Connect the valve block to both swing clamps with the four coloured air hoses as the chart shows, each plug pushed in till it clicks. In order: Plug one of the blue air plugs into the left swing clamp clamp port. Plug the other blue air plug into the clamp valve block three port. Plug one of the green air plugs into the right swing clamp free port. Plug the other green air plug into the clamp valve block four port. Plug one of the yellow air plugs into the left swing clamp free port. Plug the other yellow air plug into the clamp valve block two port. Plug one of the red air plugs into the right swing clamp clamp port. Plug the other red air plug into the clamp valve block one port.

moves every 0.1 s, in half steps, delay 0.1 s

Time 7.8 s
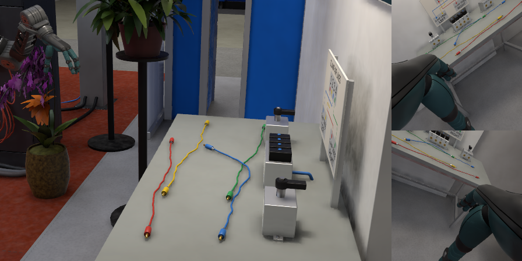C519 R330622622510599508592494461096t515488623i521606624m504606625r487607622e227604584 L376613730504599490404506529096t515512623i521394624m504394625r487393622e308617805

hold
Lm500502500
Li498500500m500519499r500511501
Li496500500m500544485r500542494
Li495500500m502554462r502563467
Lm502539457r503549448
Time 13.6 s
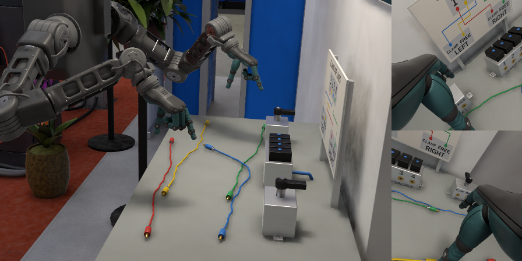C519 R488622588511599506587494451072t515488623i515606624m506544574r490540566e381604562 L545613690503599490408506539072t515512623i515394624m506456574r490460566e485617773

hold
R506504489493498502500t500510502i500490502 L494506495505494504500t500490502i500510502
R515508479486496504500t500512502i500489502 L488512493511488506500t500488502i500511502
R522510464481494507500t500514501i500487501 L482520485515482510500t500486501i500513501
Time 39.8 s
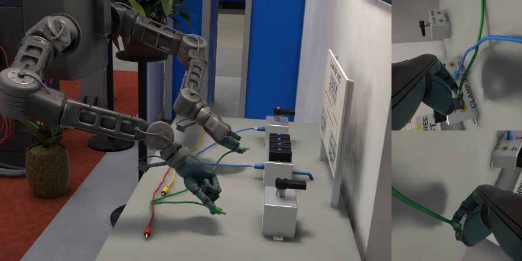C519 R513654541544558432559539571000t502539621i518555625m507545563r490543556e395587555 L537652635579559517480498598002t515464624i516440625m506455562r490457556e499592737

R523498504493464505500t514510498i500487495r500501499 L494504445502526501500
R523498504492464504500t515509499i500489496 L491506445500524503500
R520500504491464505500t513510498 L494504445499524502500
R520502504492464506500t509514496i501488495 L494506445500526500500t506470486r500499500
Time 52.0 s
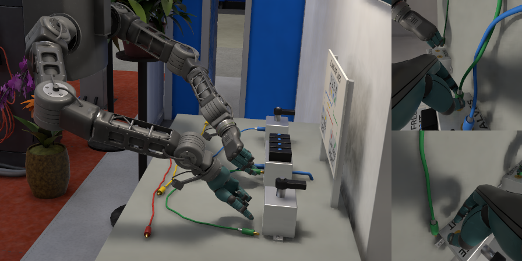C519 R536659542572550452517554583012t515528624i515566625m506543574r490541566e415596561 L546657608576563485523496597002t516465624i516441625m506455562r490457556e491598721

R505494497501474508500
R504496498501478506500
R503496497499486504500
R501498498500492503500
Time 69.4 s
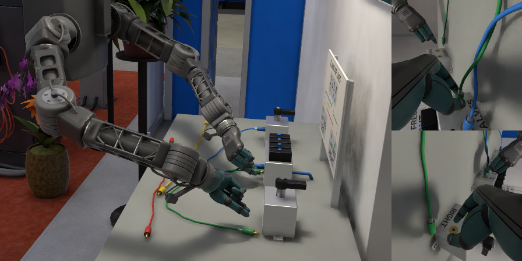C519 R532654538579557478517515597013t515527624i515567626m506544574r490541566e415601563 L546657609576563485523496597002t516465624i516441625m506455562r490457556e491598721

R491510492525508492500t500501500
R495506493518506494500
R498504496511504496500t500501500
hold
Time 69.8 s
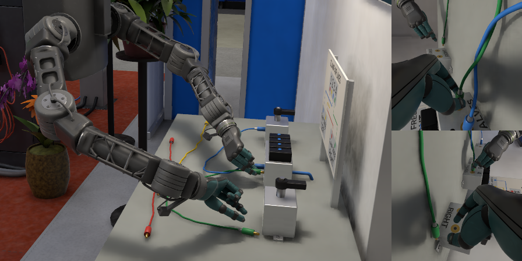C519 R531656537581556482522498597012t515528624i516567626m506544574r490541566e415603564 L546657609576563485523496597002t516465624i516441625m506455562r490457556e491598721

Lt503469486i506529485
hold
hold
R503504497500498500500
R507510495
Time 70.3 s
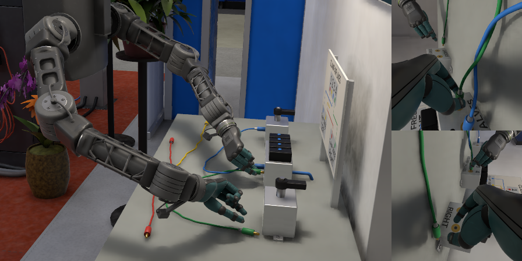C519 R530656537581556483523496597011t515529624i515567626m506544574r490541566e415604564 L546657609576563485523496597002t516465624i516441625m506455562r490457556e491598721

R511518493502498501500
R512524492500498503500
R509528492500498503500
R505528497
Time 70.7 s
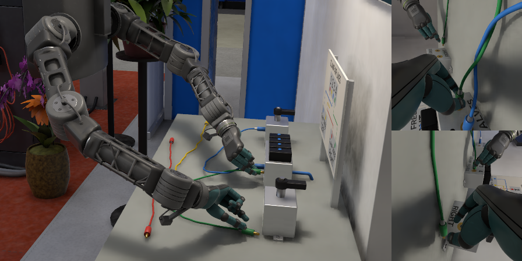C519 R532660535581557485521496598011t515529624i515567626m506544574r490541566e421605567 L546657609576563485523496597002t516465624i516441625m506455562r490457556e491598721

R503526500
R503520500
R501510498
hold
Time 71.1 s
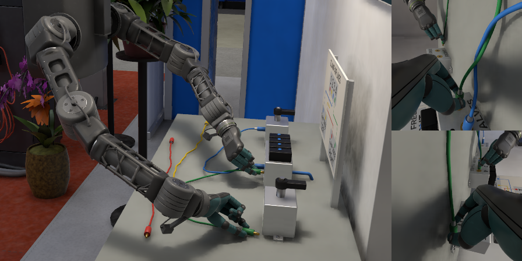C519 R533665535581557485521496598011t515529624i516567626m506544574r490541566e427606570 L546657609576563485523496597002t516465624i516441625m506455562r490457556e491598721

hold
hold
R503502500t500502500i500495499
R503504500t500503500i500494499
Rt500503501i500495500
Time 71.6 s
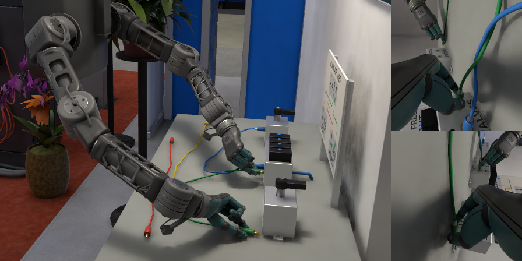C519 R533666535581557485521496598008t514530624i516563626m506544574r490541566e428606571 L546657609576563485523496597002t516465624i516441625m506455562r490457556e491598721

R501502498t501503500i500497500
Rt501504500i500496500
Rt501501500i500498500
R502498501t502512496i502487495m500500498r500500499
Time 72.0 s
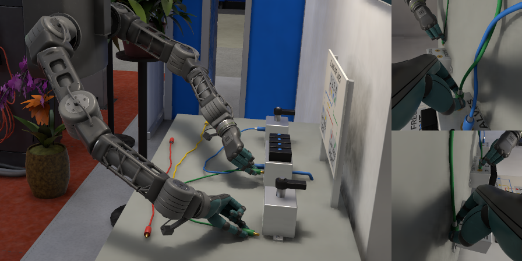C519 R533666535581557485521496598005t514532625i515561626m506544574r490541566e428605571 L546657609576563485523496597002t516465624i516441625m506455562r490457556e491598721

R500492500t504524491i505476489m500500497r500500497
R494476501497500500500t504528488i505474487m500500497
R486458504493498502500t503520493i504482493m500500497r500500497
R480448509486494504500t502515496i502487496m500500497r500500497e428476458
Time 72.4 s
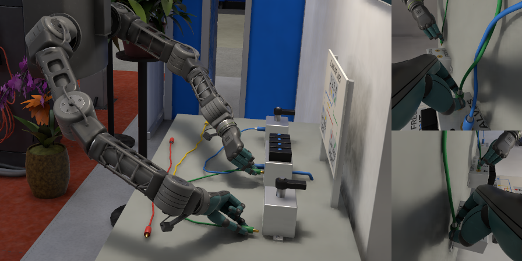C519 R531662535580557484521499598003t514533624i517558625m506544571r490541563e421605567 L546657609576563485523496597002t516465624i516441625m506455562r490457556e491598721

R477448515479492503500t502514495m500500497
R476458519475490505500t503514495m500500497r500500497
R476470519472490505500i502486495m500500497
R482480519469490506500m500500497r500501497
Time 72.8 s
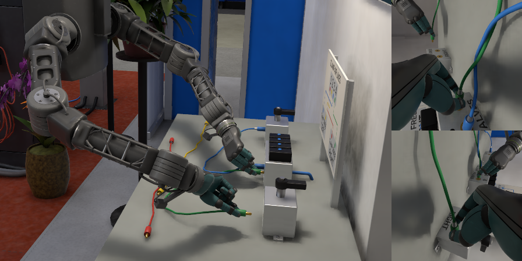C519 R526653539579557478514517598003t514533624i516559626m507544567r490541559e408598560 L546657609576563485523496597002t516465624i516441625m506455562r490457556e491598721

R487488518469488506500
R496496517471488507500m500500497r500501498
R504504514470490508500
R513514513470490508500
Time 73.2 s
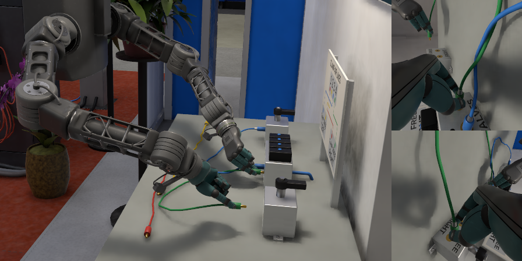C519 R524652542578555472505539592003t514533624i516559626m507544564r490542557e405594558 L546657609576563485523496597002t516465624i516441625m506455562r490457556e491599721

R522520511471490507500m500501499r500501499
R530524504481492505500 Lt502469486
R531522497487496503500
R520514498
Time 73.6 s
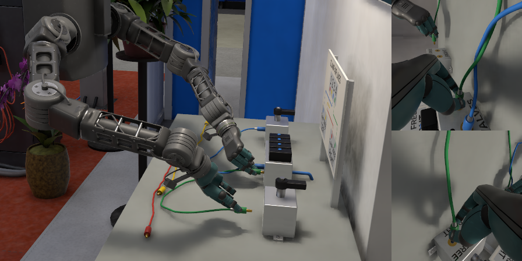C519 R529656543578554468499552585004t514533624i516559626m507545563r490543556e409595559 L546657609576563485523496597002t516465624i516441625m506455562r490457556e491599721

hold
hold
hold
R514502499
